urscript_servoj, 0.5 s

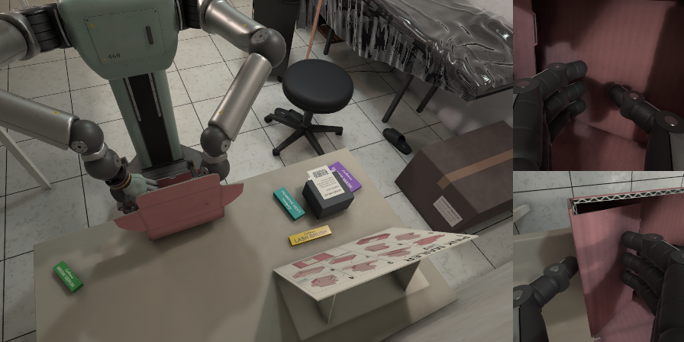R joints 109 29 -119 102 -55 16 74, 530 -92 60, 0 22 -97, 0 97 22, 41, tips 0 -29 143, 23 31 146, 0 30 146, -23 31 146. L joints 101 19 -120 82 -48 31 70, 561 22 25, -16 -36 -92, -3 93 -36, 21, tips 0 18 143, 23 -20 147, 0 -20 147, -23 -20 147. Torso joints 657. Base. Camera 1057 -25 898, -51 28 -81, 39 92 7
servoj([1.9055, 0.5084, -2.0848, 1.7807, -0.9550, 0.2858, 1.2923]) # right
rq_move(171) # right
set_thumb([0.000, -0.029, 0.143]) # right
set_index([0.023, 0.031, 0.146]) # right
set_middle([0.000, 0.030, 0.146]) # right
set_ring([-0.023, 0.031, 0.146]) # right
servoj([1.7545, 0.3306, -2.0867, 1.4275, -0.8409, 0.5343, 1.2203]) # left
rq_move(212) # left
set_thumb([0.000, 0.018, 0.143]) # left
set_index([0.023, -0.020, 0.147]) # left
set_middle([0.000, -0.020, 0.147]) # left
set_ring([-0.023, -0.020, 0.147]) # left
set_torso([0.657])
set_base([0.000, 0.000, 0.0000])

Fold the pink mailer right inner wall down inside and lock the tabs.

servoj([1.8879, 0.3493, -2.1319, 1.7074, -1.0583, 0.2436, 1.3354]) # right
rq_move(185) # right
set_thumb([0.000, -0.026, 0.144]) # right
set_index([0.023, 0.027, 0.146]) # right
set_middle([0.000, 0.027, 0.146]) # right
set_ring([-0.023, 0.026, 0.146]) # right
servoj([1.7309, 0.3289, -2.0959, 1.4167, -0.8316, 0.5324, 1.2131]) # left
rq_move(156) # left
set_thumb([0.000, 0.046, 0.148]) # left
set_middle([0.000, -0.020, 0.146]) # left
set_torso([0.655])
set_base([0.000, 0.000, 0.0007])
